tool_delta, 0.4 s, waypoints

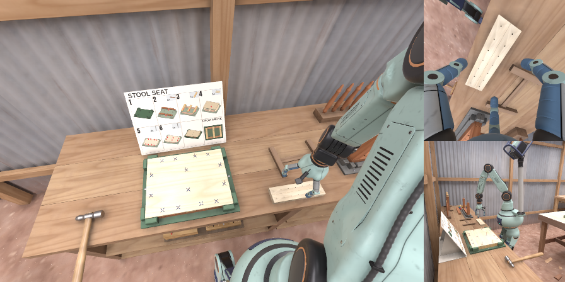R 342 662 293, 0 100 0, -16 0 99, 105, tips 0 -61 147, 52 30 147, -52 30 147. Base. Head -10 54. Camera 1552, 0 81 58, 100 0 0

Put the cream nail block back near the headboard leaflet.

R501500500500500500501i501501500m499500500 B503489500
